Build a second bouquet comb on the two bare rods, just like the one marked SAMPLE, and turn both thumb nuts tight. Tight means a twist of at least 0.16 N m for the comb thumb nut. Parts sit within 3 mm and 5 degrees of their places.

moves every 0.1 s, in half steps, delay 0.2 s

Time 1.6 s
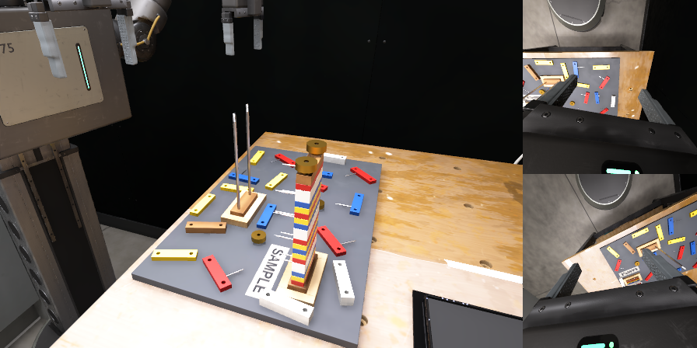C529 R441530386500600500556500583110e396462342 L492538483500600500555500583110e457459537

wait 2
L500498503
L500498506497500500500
L502498510496500499500
L502496513494498497500
L502496518493498499500
L502496521491498497500e481516535
L502496524489500498500e479520540
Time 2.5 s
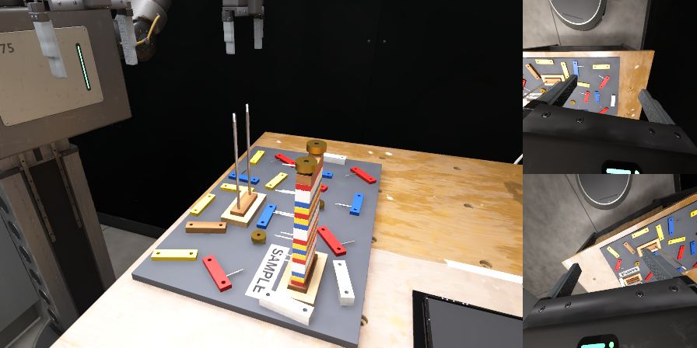C529 R441530386500600500556500583110e396462342 L492537486501600496555503584110e456461542

L502496527487500496500e478524545
L502498530486500498500e481532550
L502502530486500498500e481540553
L501504528484502496500e481546556
L500506527481504496500e481552556
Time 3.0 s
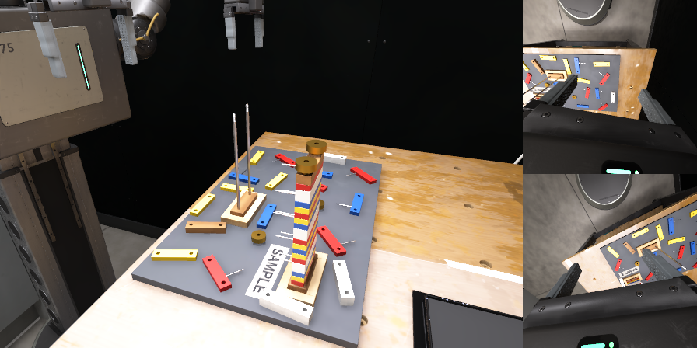C529 R441530386500600500556500583110e396462342 L493536491503599487555510583110e451467553

L499508524481504496500
L499514521479506497500
L501516517479508497500
L500520511477512495500
L502522504477514495500
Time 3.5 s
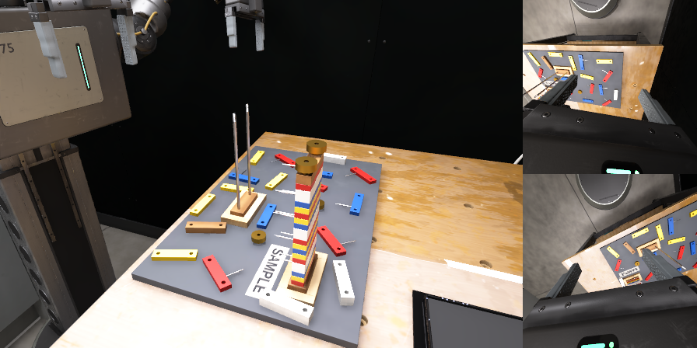C529 R441530386500600500556500583110e396462342 L493538497505596471558521579110e448482566

L500522494477518495500
L501522487477520495500e517584529
L501522479479524494500e526586522
L502522469478526491500e536590514
L501520460478530491500e543584504
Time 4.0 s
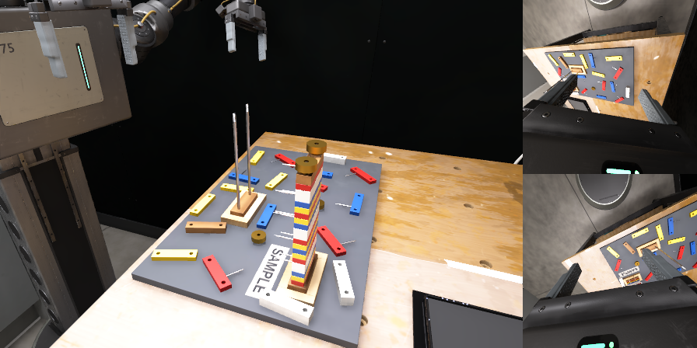C529 R441530386500600500556500583110e396462342 L493544496502587451570533563110e450502575

L503516453480532489500e549580497
L502510448483534486500e557570482
L501504441485538484500e566560474
L499500436488540481500e570548466
L499494434489542479500e571534459
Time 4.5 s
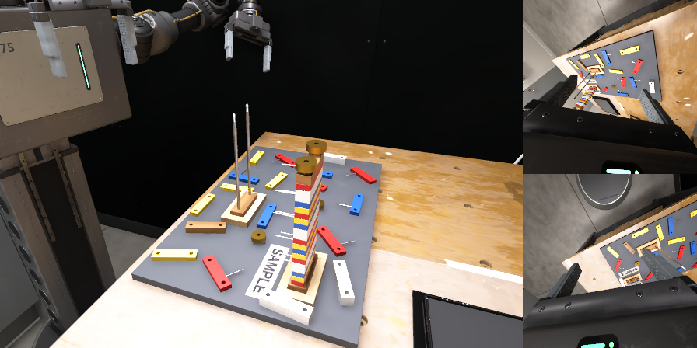C529 R441530386500600500556500583110e396462342 L494547485495578438587533536110e462520573

L500492432492546473500e570524454
L503490432493550466500e567510448
L509490432494558456500e565498445
L517490434495562449500e559484446
L526494440498566443500e550468446
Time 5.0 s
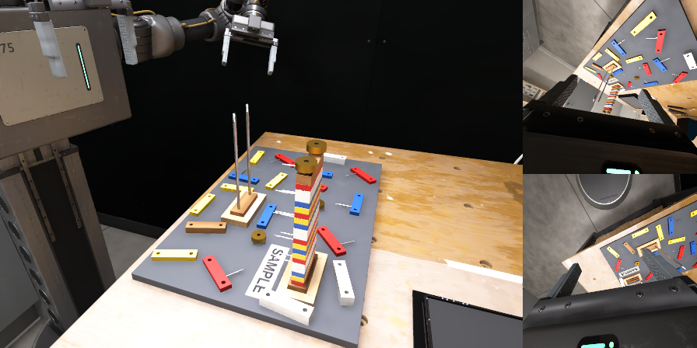C529 R441530386500600500556500583110e396462342 L494546471489576436599515501110e479525562

L531496447499568439500e542462449
L534498455501566438500e532460456
L535498462502564439500e525458461
L537498469506562440500e521452462
L539498473509560440500e516450465
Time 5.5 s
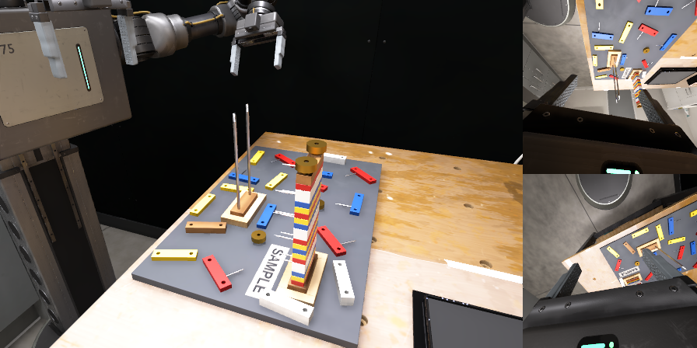C529 R441530386500600500556500583110e396462342 L502545457493580441577467445110e489517550

L540496480512558443500e512448467
L541492486514554444500e505446472
L542490493516552447500e500444473
L542488498517548450500e496448477
L543486504520546453500e492446479
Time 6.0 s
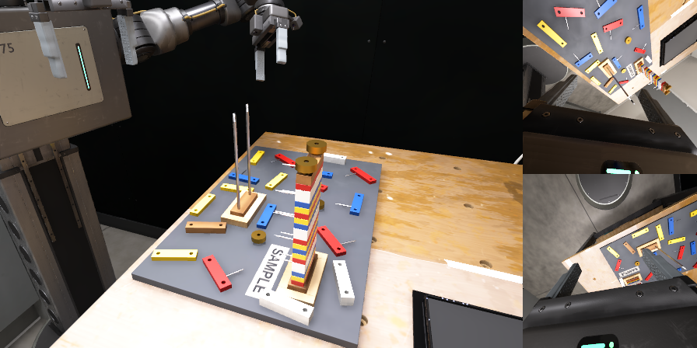C529 R441530386500600500556500583110e396462342 L511544453505586450523450416110e491504543

L544484508521542454500e489446482
L541484511523538458500e487448485
L540480516523536461500e485452486
L537480518521532465500e484458491
L535480521521530468500e483462492
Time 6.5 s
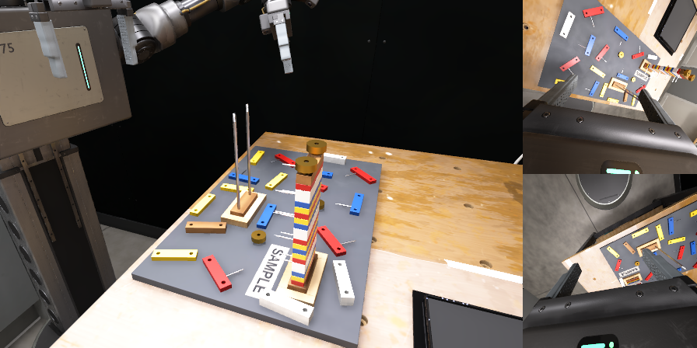C529 R441530386500600500556500583110e396462342 L520541454520589459480463409110e489492539

L532480521520526472500e481462494
L529480522520522475500e483466495
L525480520518518478500e484472496
L520482519515516481500e486478498
L518486516514512485500e487480499
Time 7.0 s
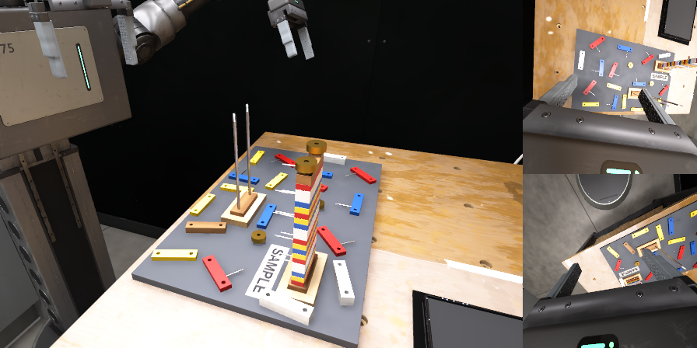C529 R441530386500600500556500583110e396462342 L528536459533589468453486413110e485484537

L515488514511510488500e490482499
L512492511508506491500e493488499
L507494507504504496500
hold
hold
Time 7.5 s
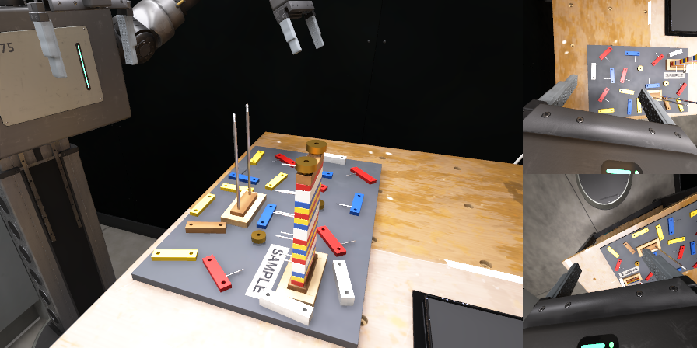C529 R441530386500600500556500583110e396462342 L532533463540588473445500417110e482481537

hold
B501500502
B505500511
B512500527
L501500501 B519501545
L504502504 B525501559
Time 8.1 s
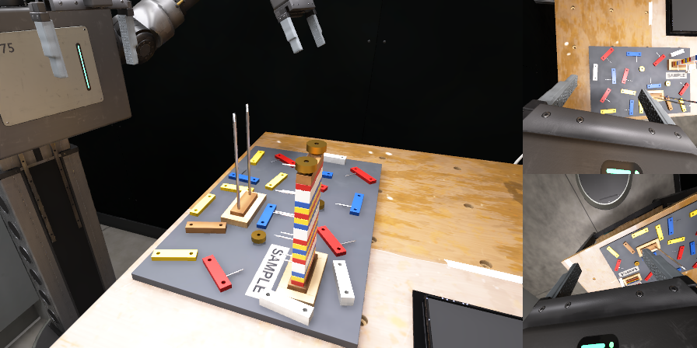C529 R442529387500600500554500584110e401462342 L532533465540588474446500416110e481481540

R507502504 L504504507 B529502568
B531502572
B530502571
B528502564
B524501555
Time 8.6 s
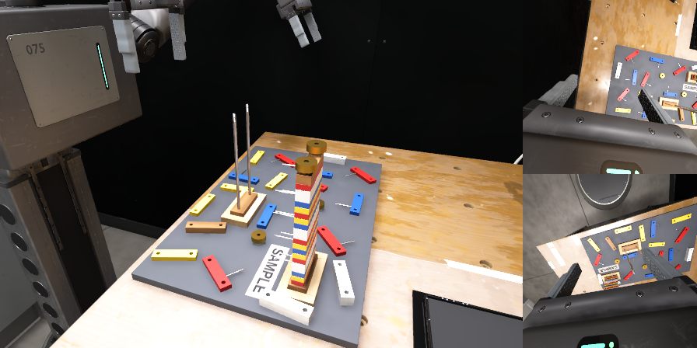C529 R466530399500600500534500594110e437462347 L537533496545588483466500406110e469481558

B517501539
R497498497 L498498496 B510500523
hold
R494498495 L497496494
hold
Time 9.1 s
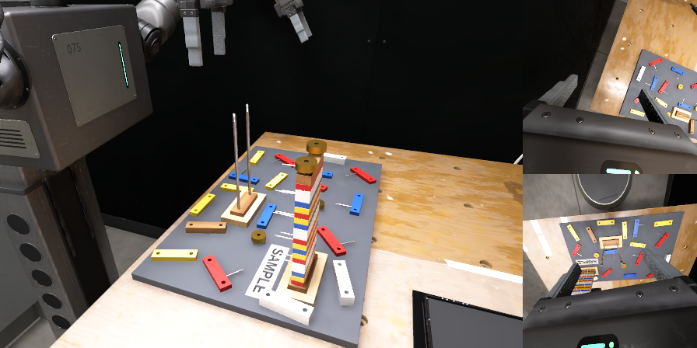C529 R481530410500600500520500598110e455462353 L536533516547588490480499402110e461481566

R499500499
hold
hold
hold
hold
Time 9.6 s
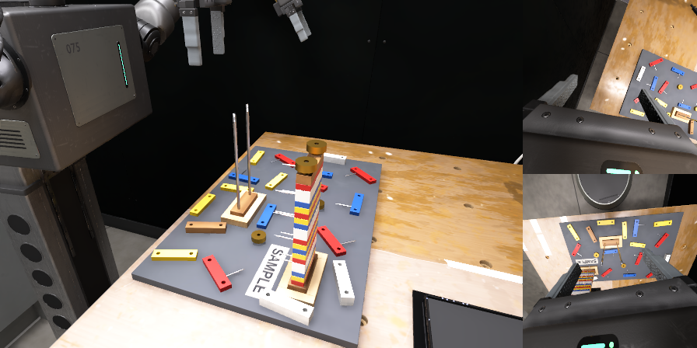C529 R480530410500600500520500598110e455462352 L536533516547588490480500402110e461481566

hold
hold
L500500500
R500500500500500500460 L500502500500500500460
R498502496500502500460 L497506492500502500460
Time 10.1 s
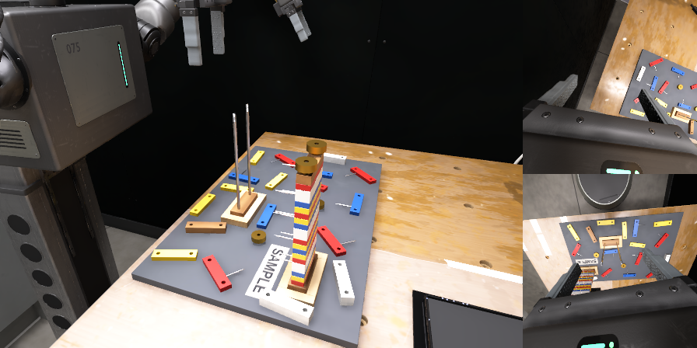C529 R480530410500600500520500598110e455462353 L536533516547588490480500402110e461481566

R497506486500506500460e490494488 L495516482501504499460
R496514466500520500469e479490470 L494532462500508497460
R494522445500538500500e470488450 L494550445500512497460
R493530425501558501500e462490435 L493568420498516496460
R493534414503574503500e458492428 L492580403498520493470
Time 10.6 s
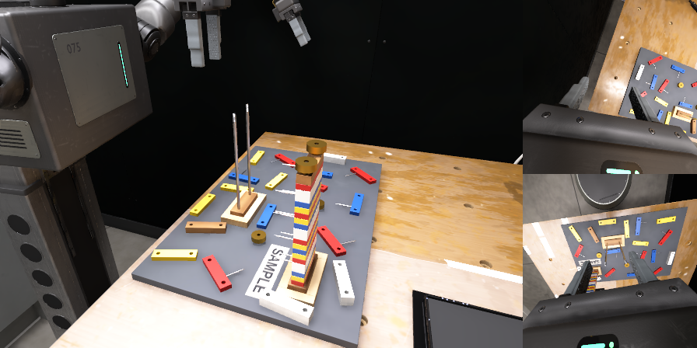C529 R479533403500600500536500593060e452461348 L535540508548587488475500403052e464482565

R495536411503584503500e467508421 L493588390497524492500e565532471
R497536412504588504500e472516422 L496592387497524492500
R498536417506588505500e472522422 L497594385496524493500
R499534419506588505500e472528419 L497592385496522493500
R499532419509588505500e473540415 L494590386496522493500
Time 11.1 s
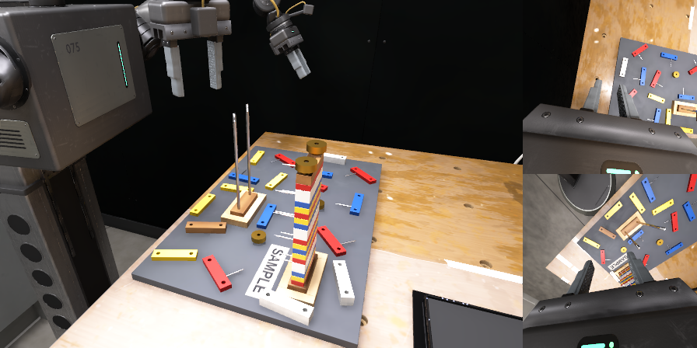C529 R478541385498600503584500555060e444462329 L533559485549584478459501409029e479487556

R499532419511588502500e470546412 L493590384494520492500
R501532419511588500500 L493592384494518492500
R503532421511586500500 L493590384496516493500
R503530421513588498500 L490590387496516493500
R501530419513588495500 L488586390496514493500
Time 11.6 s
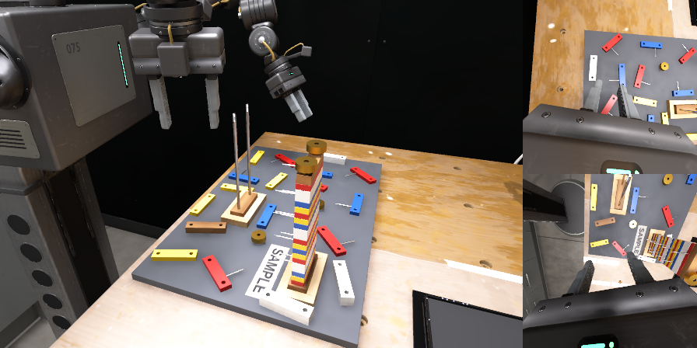C529 R478548366502599513599500486060e436473309 L532581458550581468446500416029e497497536

R500532418511588494500 L487574406496510496500
R498532417510588493500e435550434 L486560421496508496500e534548422
R495532414508586491500e433546443 L492542446
R493528417507582490500 L495526468
R489526424505572491500 L497512486
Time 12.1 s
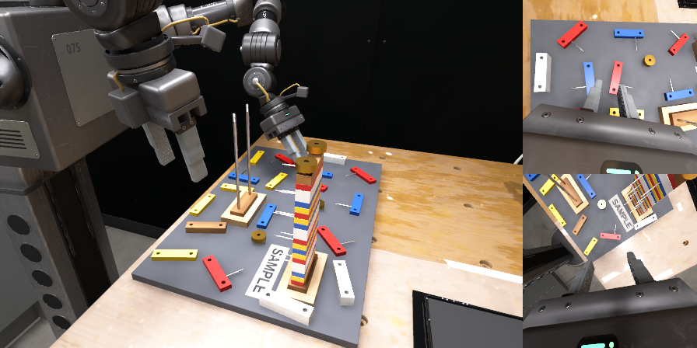C529 R478556346518597516565500424060e422486292 L529597437550578462439500421029e508509516

R486522435503560491500
R484516452501540496500e464522480
R488510469500524497500e473506491 L500500500
R492504485
R497502494499504499500
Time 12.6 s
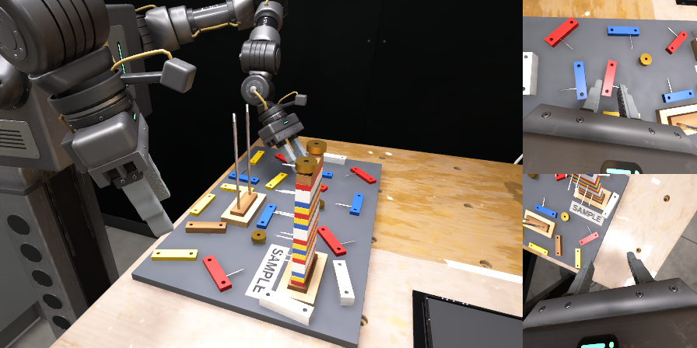C529 R475561332528596508527501404060e411493285 L528599435550578461439500421029e509511514

hold
hold
L501510501
L501522501
L500536503
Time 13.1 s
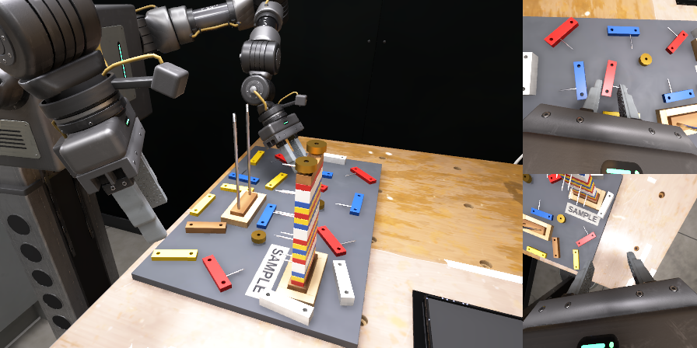C529 R475561331529595507525500403060e410493285 L529600435550578461439500421029e509511514

L500538503
L501530501
L500518500500500500480
hold
hold
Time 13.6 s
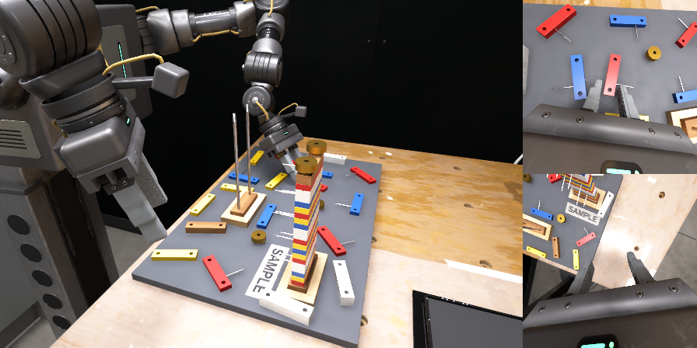C529 R475561331529595507525500403060e410493285 L529607436550578462439500421023e510518514

L500500500
L500498500
L500490500
L500480500500502500500
L494460503500504500500
L485442505500510500500
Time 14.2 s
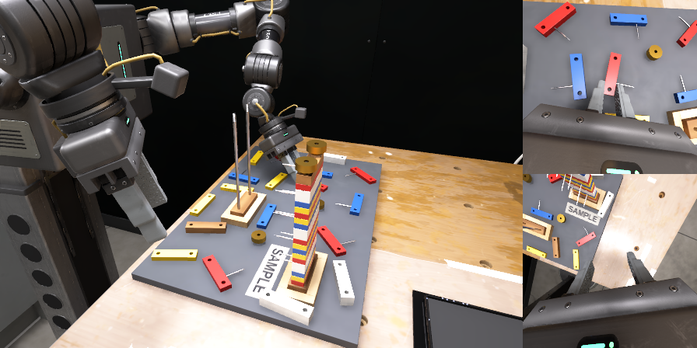C529 R475561331529595507525500403060e410493285 L529606436550578462439500421019e510517514

L458424510500528500500
L431416515501546501500e466442578
L407406515501566501500
L396400509500578500500
L394394497500586500500
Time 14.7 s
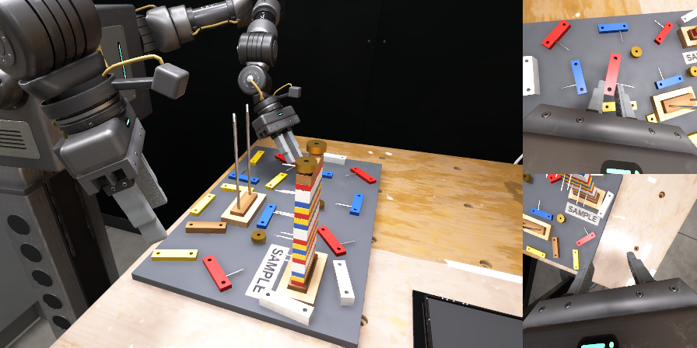C529 R475561331529595508525500403060e410493285 L520590438541578453424500435019e504505527

L399390482499588501500e455450557
L409384462499584501500
L420382448499580501500
L440390436499570501500
L458400431500558503500
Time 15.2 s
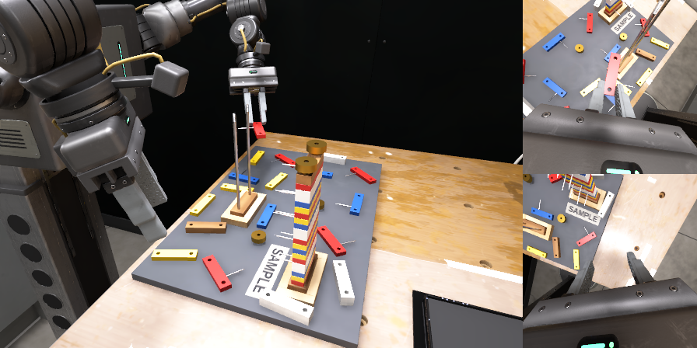C529 R475561331529595507525500403060e410493285 L497565434503578437400501496019e495493537

L478420433501540501500e503452432
L489440441500526500500e502460439
L498464458
L500480473499506501500
L502490489
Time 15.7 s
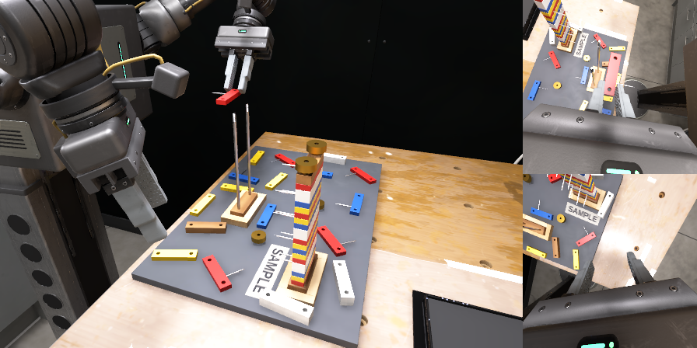C529 R475561331529595507525500403060e410493285 L489545420479578441406500533019e495483524

hold
L501498499
hold
hold
hold
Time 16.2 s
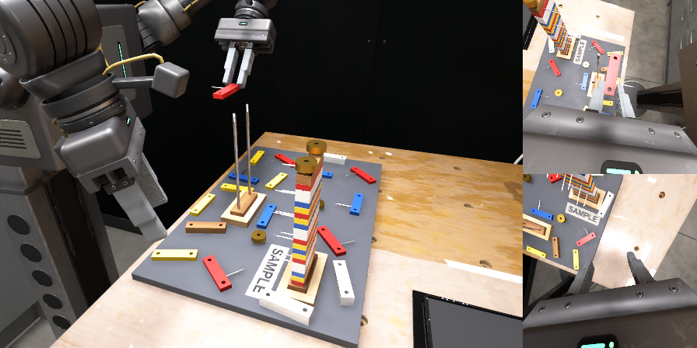C529 R475561331529595507525500403060e410493285 L490543417478578441406499535019e495483522

hold
L508502494499500499500
L515506487
L519510480
L520514478
L522516477
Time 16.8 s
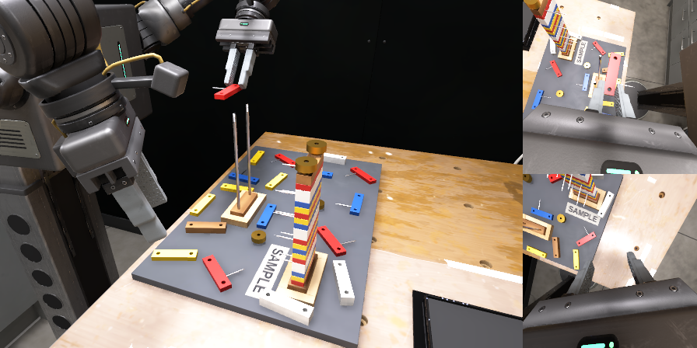C529 R475561331529595507525500403060e410493285 L491544416478578441406500535019e497483520

L520516478500498500500
L515514484
L511510491
L506508497
L501508499
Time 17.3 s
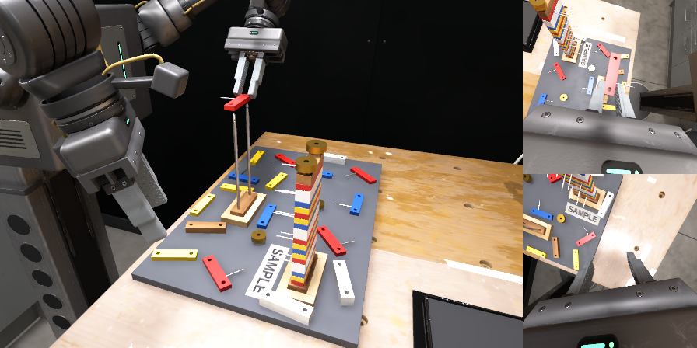C529 R475561331529595507525500403060e410493285 L496548411479578441406500534019e499485515

L499510501
L499510501
hold
hold
hold
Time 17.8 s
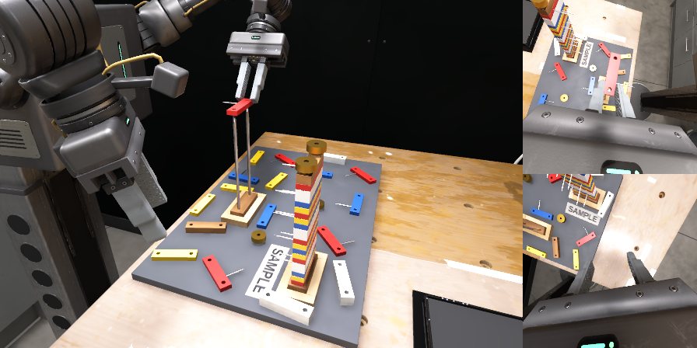C529 R475561331529595507525500403060e410493285 L496550411479578441406500534019e500487515

L500500500
hold
L500512500
L500534500
L500562500
L500584500e522542491
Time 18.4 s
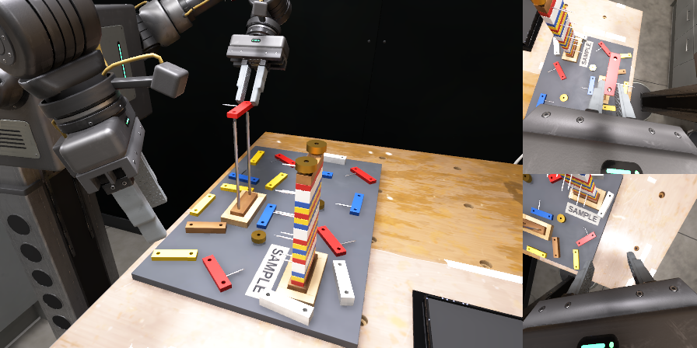C529 R475561331529595507525500403060e410493285 L496552411479578441406500534019e500488515

L499618501
L503612494
L501604499
L499602501
L499602504e519564485
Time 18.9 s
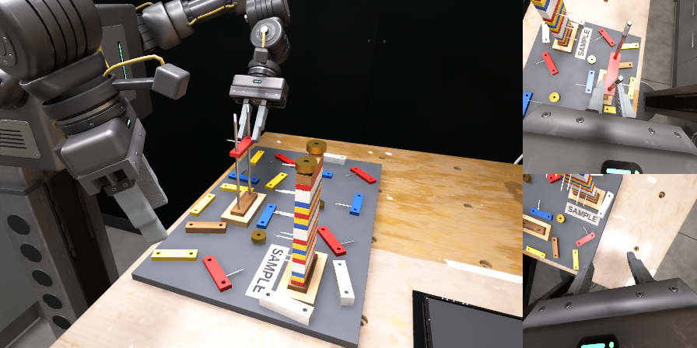C529 R475561331529595507525500403060e410493285 L496575410478578441406500534020e506501512

L501604501
L501594499
L500574500
L499548501
L500526500
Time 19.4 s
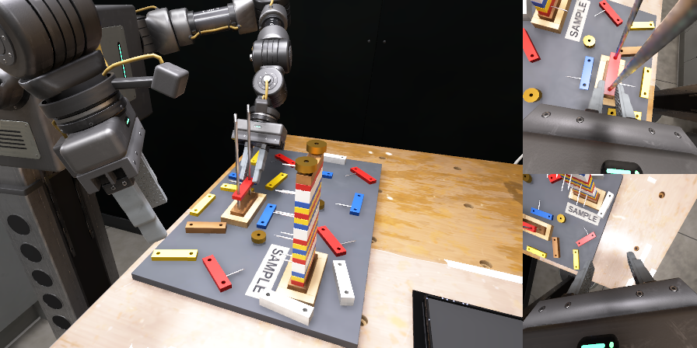C529 R475561331529595507525500403060e410493285 L496597411478578441406500534020e510516509

L500510500
hold
hold
L500500500
hold
L500500500500500500515
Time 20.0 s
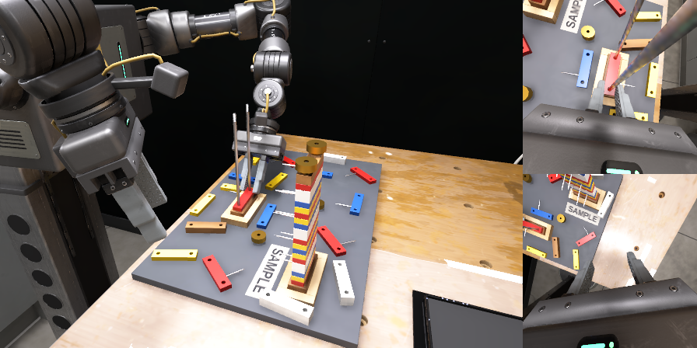C529 R475561331529595507525500403060e410493285 L496601411479578441406500534020e511519508

L500500500500500500510
hold
hold
L500498503
L502494510
L505490521
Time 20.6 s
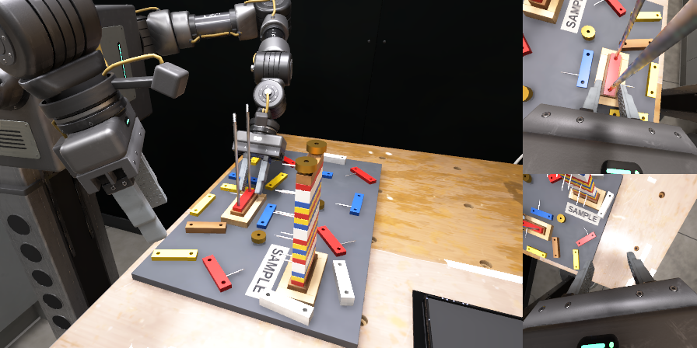C529 R475561331529595507525500403060e410493285 L496601411479578441406500534030e511519509

L502482542
L488478554497500500500
L446488543497494500500
L409504516497490500500e499506513
L391512488501498501500e509504467
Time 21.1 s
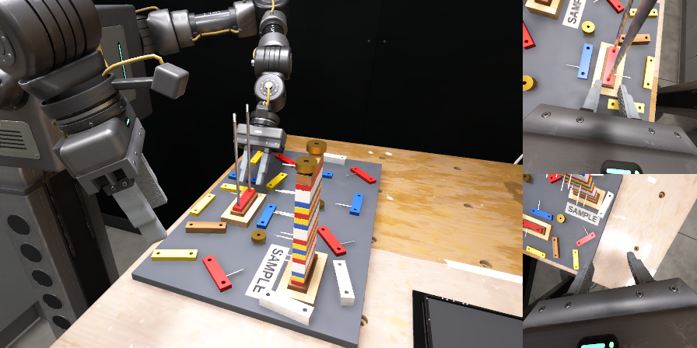C529 R475561331529595507525500403060e410493285 L496597418479577440406500534030e509517518

L401508474503510500500
L428504474503514500500
L456500483
L479500494500504500500
hold
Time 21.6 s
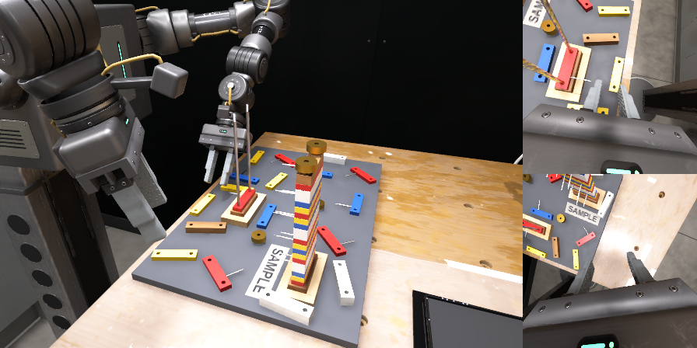C529 R475561331529595508525500403060e410493285 L475599416478578441407500536030e511518509

hold
hold
hold
hold
L500510500
